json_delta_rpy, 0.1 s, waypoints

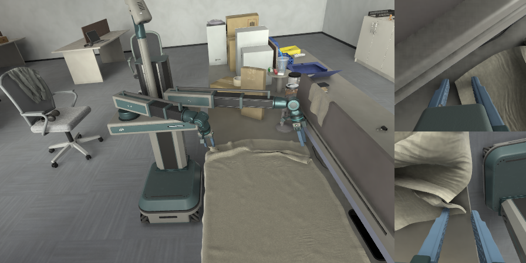R 284 366 20, -32 11 -94, -26 -96 -3, 37. L 306 902 19, 21 27 -94, 87 -50 5, 39. Camera 1442 432 848, -84 -9 -53, -5 99 -10

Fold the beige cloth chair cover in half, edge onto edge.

{"right": {"position": {"x": 0.1, "y": -0.3, "z": -2.5}, "rotation": {"roll": 0.2, "pitch": 0.1, "yaw": -0.4}}, "left": {"position": {"x": 0.7, "y": 0.6, "z": -2.4}, "rotation": {"roll": -0.3, "pitch": -0.7, "yaw": 0.1}}}
